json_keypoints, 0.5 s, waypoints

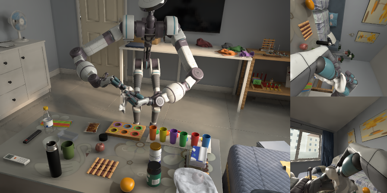R 704 -214 382, 28 85 -45, 68 15 72, 0, tips 20 49 154, 26 63 155, 9 56 78. L 727 -191 356, -20 -81 56, -83 44 34, 0, tips 14 -53 153, 26 -63 155, 9 -56 79. Camera 2145 -167 967, -91 7 -41, 6 100 3
{"right": {"points": [670.2, -315.9, 435.3, 697.6, -215.5, 374.7, 711.2, -212.5, 389.1], "thumb": [20.2, 48.7, 153.9], "index": [25.7, 63.0, 154.7], "middle": [8.6, 55.6, 78.2]}, "left": {"points": [751.4, -94.6, 289.6, 718.8, -186.8, 359.8, 735.4, -195.7, 353.0], "thumb": [14.3, -52.6, 152.6], "index": [25.8, -63.1, 154.8], "middle": [8.9, -55.7, 78.9]}}

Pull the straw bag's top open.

{"right": {"points": [670.6, -315.5, 435.1, 692.8, -216.2, 369.1, 716.8, -211.0, 394.4], "thumb": [21.3, 33.4, 153.3], "index": [22.3, 84.8, 155.2], "middle": [8.6, 55.4, 91.0]}, "left": {"points": [751.0, -94.9, 289.8, 718.4, -187.2, 360.0, 735.1, -196.0, 353.2], "thumb": [25.2, -85.7, 137.3], "index": [31.6, -30.2, 137.7], "middle": [8.9, -55.5, 78.7]}}
